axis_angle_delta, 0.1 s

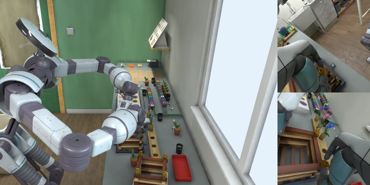R 700 -67 117, 0 0 -100, 55 84 0, 13, tips 24 34 134, 26 82 135, 8 54 93. L 568 59 117, 0 1 -100, 34 94 1, 14, tips 25 -34 133, 26 -82 135, 9 -55 92. Base. Camera 602 -1278 976, 5 91 -42, 100 -4 3

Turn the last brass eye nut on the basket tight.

right position: 0.0 0.0 0.0; rotation: -0.01 -0.03 -1.00 0.5; gripper: 1.3; thumb: 0.0 0.0 0.0; index: 0.0 0.0 0.0; middle: 0.0 0.0 0.0
left position: 0.0 0.0 0.0; rotation: -0.37 -0.24 -0.90 0.6; gripper: 1.3; thumb: -0.1 -0.1 0.0; index: 0.0 0.1 0.0; middle: 0.0 0.0 -0.1
base: 0.0 0.0 0.0
